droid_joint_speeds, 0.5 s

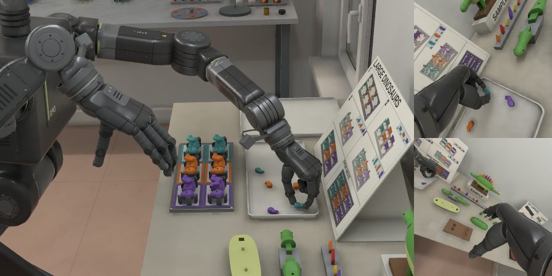R joints 93 89 -47 120 -88 94 -149, 357 -398 333, 0 0 -100, 100 0 0, 96, tips 15 -12 123, 21 106 124, 4 106 125, -13 107 122, -28 104 102. L joints 84 11 -96 62 66 -46 32, 632 -27 26, 0 0 -100, -87 49 0, 9, tips 15 -30 124, 15 -63 125, 7 -44 71, -10 -41 63, -21 -39 57. Torso joints 259. Base. Camera 599 -1266 827, -12 88 -46, 99 12 -4

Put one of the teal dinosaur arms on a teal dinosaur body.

[0.00, 0.00, 0.00, 0.00, 0.00, 0.00, 0.00, 0.00, 0.000, 0.000, 0.000, 0.000, 0.000, 0.000, 0.000, 0.000, 0.000, 0.000, 0.000, 0.000, 0.000, 0.000, 0.000, 0.06, 0.01, -0.02, 0.04, 0.05, -0.03, 0.01, 1.00, 0.000, 0.000, 0.000, 0.000, 0.000, 0.000, 0.000, 0.000, 0.000, 0.000, 0.000, 0.000, 0.000, 0.000, 0.000, 0.000, 0.000, 0.000, 0.000]
